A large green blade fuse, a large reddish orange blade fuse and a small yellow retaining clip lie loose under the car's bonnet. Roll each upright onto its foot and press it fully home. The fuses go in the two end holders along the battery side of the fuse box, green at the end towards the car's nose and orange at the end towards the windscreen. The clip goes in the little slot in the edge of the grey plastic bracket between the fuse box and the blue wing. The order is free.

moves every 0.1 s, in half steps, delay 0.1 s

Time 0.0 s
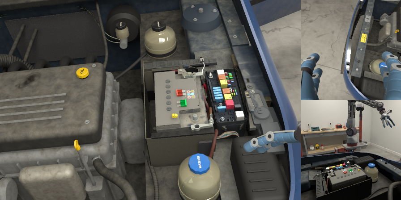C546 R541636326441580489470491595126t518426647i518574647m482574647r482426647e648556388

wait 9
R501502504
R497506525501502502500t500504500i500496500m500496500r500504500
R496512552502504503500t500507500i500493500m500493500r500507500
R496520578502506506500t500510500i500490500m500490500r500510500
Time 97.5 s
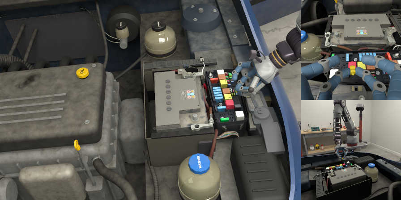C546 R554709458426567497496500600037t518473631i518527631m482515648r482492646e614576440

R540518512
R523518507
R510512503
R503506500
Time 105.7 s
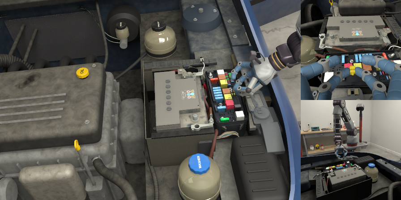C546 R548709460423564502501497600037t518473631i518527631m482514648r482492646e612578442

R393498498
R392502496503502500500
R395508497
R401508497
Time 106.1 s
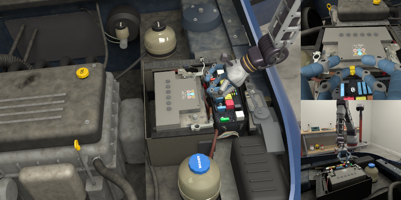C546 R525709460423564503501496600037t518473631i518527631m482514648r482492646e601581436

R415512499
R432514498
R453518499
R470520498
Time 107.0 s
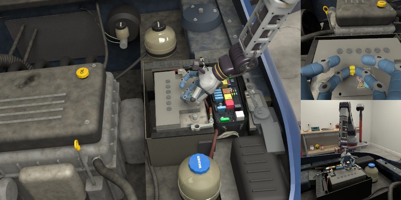C546 R505714459423564504502496600037t518473631i518527631m482514648r482492646e587589434

R502500499502498499500
R500502497
hold
R500504500
hold
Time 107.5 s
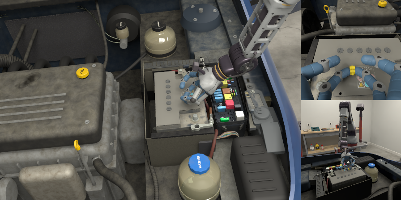C546 R505714459423564504501495600037t518473631i518527631m482514648r482492646e587589434

hold
R500502500
hold
R500502500
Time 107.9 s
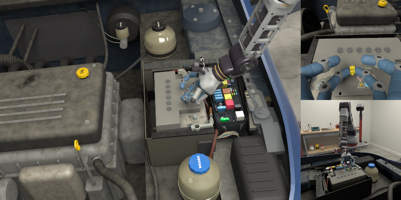C546 R506715459423564504501495600037t518473631i518527631m482514648r482492646e587590434

R500502500
hold
R500502500
R500502500
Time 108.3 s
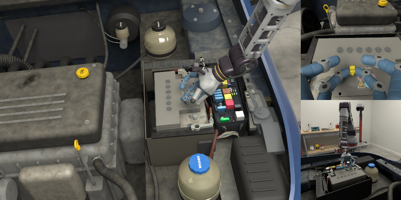C546 R505715459423564504501495600037t518473631i518527631m482514648r482492646e587590434

R500500500
hold
hold
hold
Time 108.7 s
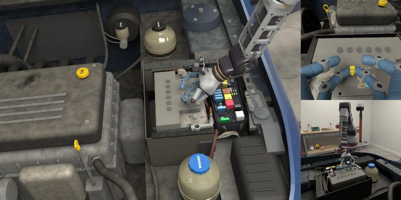C546 R506715459423564504501495600037t518473631i518527631m482514648r482492646e587590434

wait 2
Rm500497499r500503498
Rm500511500r500491498
Rm500512499
Rm500511499r500491498
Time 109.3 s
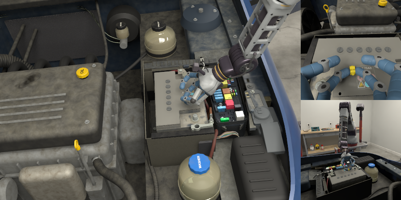C546 R506715459423564504501495600037t518473631i518527631m482518648r482489645e587590434

Rm500505500r500487501
Rm500499500r500492502
hold
Rr500499502
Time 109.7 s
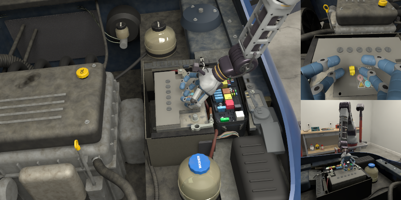C546 R506715459423564504501495600038t518473631i518527631m482525647r482477645e587590434

hold
Rr500501502
Rr500501502
hold
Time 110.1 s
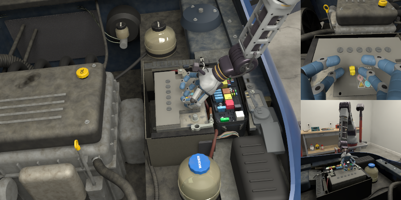C546 R506715459423564503501496600037t518473631i518527631m482524647r482477647e587590434

Rr500500501
Rr500499500
Rr500498499
R498502501500498500500r500497498
R495498504496490498500r500497497
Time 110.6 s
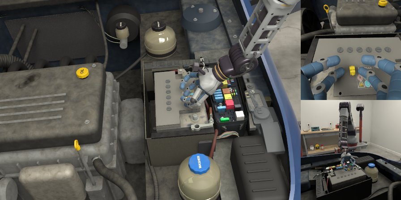C546 R506715459423564503501496600037t518473631i518527631m482524647r482478647e587590434

R496494508492482493500r500497498
R499496508495486494500r500499500
R500500503r500501501
Rr500502502
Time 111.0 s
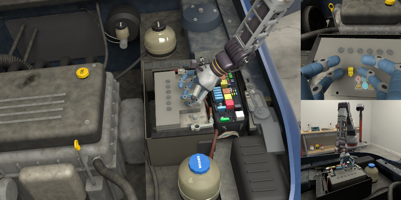C546 R505714460425566494492499600037t518473631i518527631m482524647r482475645e588590437

R500502500
hold
hold
R502498499499500498500
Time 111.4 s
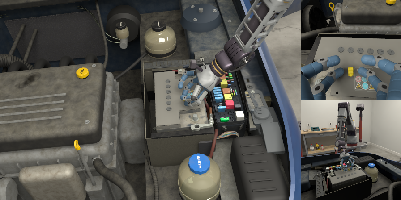C546 R505715460426567494491499600038t518473631i518527631m482524647r482477647e588591437

R503498498
hold
hold
hold
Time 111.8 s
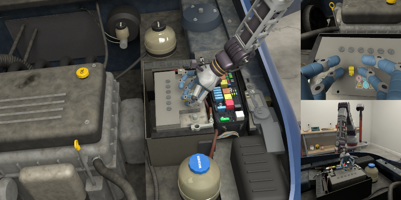C546 R506715459426567494491500600037t518473631i518527631m482524647r482477647e588590437

R500502500
hold
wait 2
Rm500488500r500511501
hold
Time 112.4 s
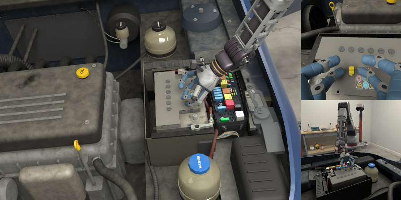C546 R506715459426567494491500600037t518473631i518527631m482523647r482477647e588590437

Rm500487500r500512500
Rm500492499r500509499
Rm500495499
Rm500492498r500509498
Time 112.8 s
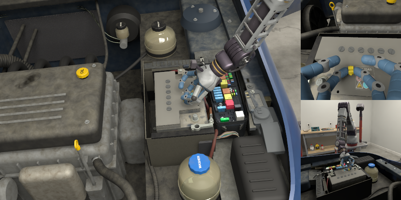C546 R506715459426567494491500600037t518473631i518527631m482512648r482488648e588590437

Rm500489496r500512496
Rm500485495r500515494
Rm500483493r500517492
Rm500481492r500518491
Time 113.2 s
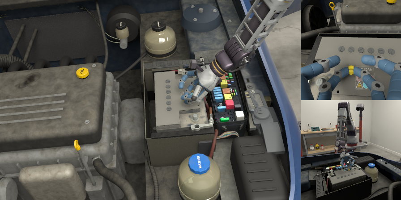C546 R506715459426567494491500600037t518473631i518527631m482511648r482489648e588590437

Rm500480490r500519491
hold
R501498502
R510484503499500498500
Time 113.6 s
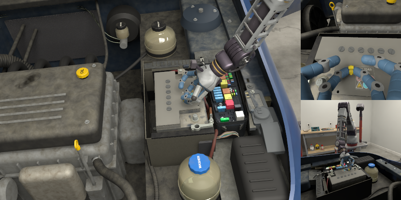C546 R506715459426567494491500600038t518473631i518527631m482511648r482490648e588590437

R524470501
R552464502498502497500
R578470502498504497500
R598478504498504497500
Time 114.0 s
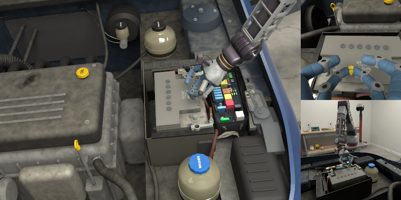C546 R514709460427568494492501600037t518473631i518527631m482511648r482489648e593585436

R605490503496502495500
R608498504496502495500
R607502502498502497500
R604506502498502497500
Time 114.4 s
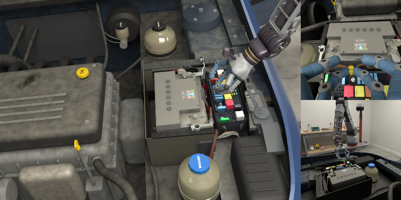C546 R536707461429570494495503600037t518473631i518527631m482511648r482489648e606578436

R601510501496504495500
R587514503
R571516502498502497500
R547522501
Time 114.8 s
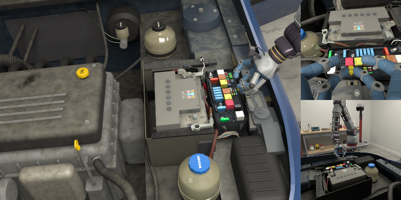C546 R556710461430571494497505600037t518473631i518527631m482511648r482489648e616575440

R528522500498502497500
R513514500
hold
hold
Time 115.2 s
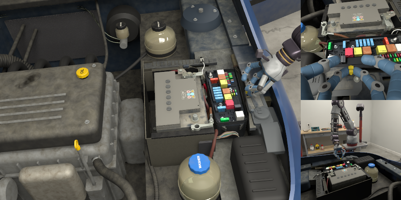C546 R561713461431572494498506600037t518473631i518527631m482511648r482489648e618577444

hold
R500502500
R500504500
R500506500503498500500
R500506500
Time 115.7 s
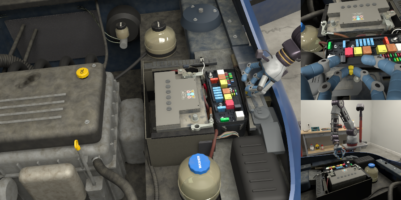C546 R561713461431572494498506600037t518473631i518527631m482511648r482489648e618577444

R499504498500500500500
R500502500
R500502500
hold
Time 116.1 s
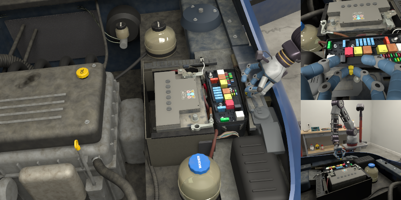C546 R561714461431572494498506600037t518473631i518527631m482511648r482489648e617578445

R500502500
hold
R500502500
hold
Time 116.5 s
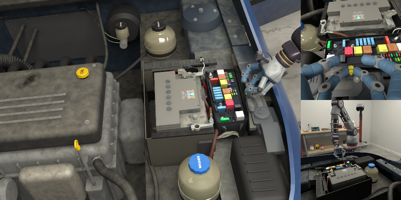C546 R561715461431572494498506600037t518473631i518527631m482511648r482489648e617578446

R500502500
R500500500
hold
hold
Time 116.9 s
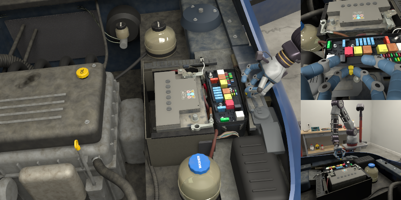C546 R561715461431572494498506600037t518473631i518527631m482511648r482489648e617578446

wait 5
R500500503
hold
R500502503
hold
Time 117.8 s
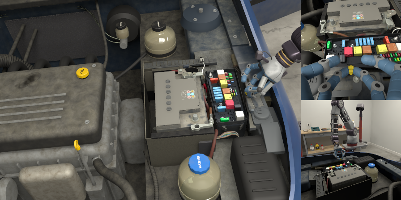C546 R561715462431572494498506600037t518473631i518527631m482511648r482489648e617578446

R498502501
R497500500m500496498r500505498
R497500500m500494498r500507497
R497502500501500502500m500492497r500510495
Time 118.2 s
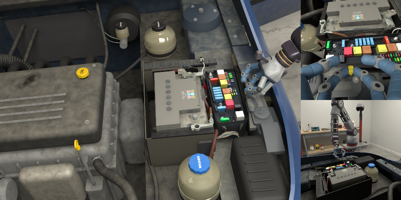C546 R561715462431572494498506600037t518473631i518527631m482511647r482489648e617578446

R499502498501500504500m500488496r500513494
R502500499502500506500m500486494r500516493
R502500499503500508500m500483493r500518492
R503502498505500506500
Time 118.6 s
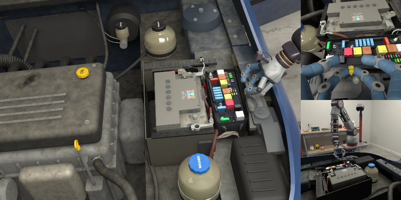C546 R561715462429570495498505600037t518473631i518527631m482511648r482489647e617579447

R503502498505500506500
R503502498505500506500m500495498r500503499
R503500498505500506500m500492497r500505499
Rm500490496r500507499
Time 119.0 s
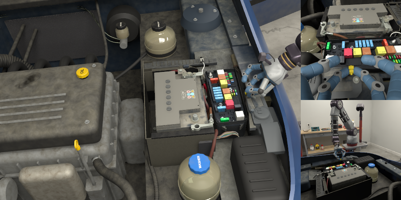C546 R561715461426567498498501600037t518473631i518527631m482512648r482490647e617580448

Rm500487494r500511497
Rm500484493r500514496
Rm500482492r500517493
R499502498
